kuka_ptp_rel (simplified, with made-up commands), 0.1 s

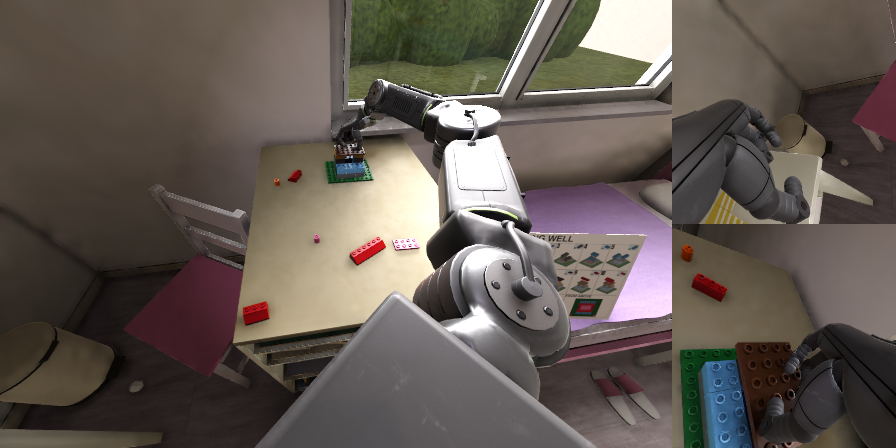R joints 101 67 -109 48 120 -55 -33, 569 -583 904, -2 3 -100, 99 11 -2, 17, tips 14 18 91, 15 58 91, 5 38 53, -9 36 47, -18 35 43. L joints -46 101 56 112 78 -67 41, 503 377 987, -1 -1 -100, -100 -10 1, 22, tips 14 -16 90, 13 -63 92, 5 -37 63, -8 -34 55, -18 -33 50. Torso joints 624. Base. Head -45 48. Camera 109 -57 1293, 47 -48 -74, -71 -71 0

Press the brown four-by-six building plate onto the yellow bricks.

R: PTP_REL {A1 2.57, A2 2.90, A3 -0.60, A4 7.13, A5 -2.62, A6 0.11, A7 2.66}
R: GRIP(21.1)
R: SET_thumb({thumb_x 0.0, thumb_y -1.3, thumb_z -0.3})
R: SET_index({index_x 0.1, index_y 1.1, index_z 0.0})
L: GRIP(22.3)
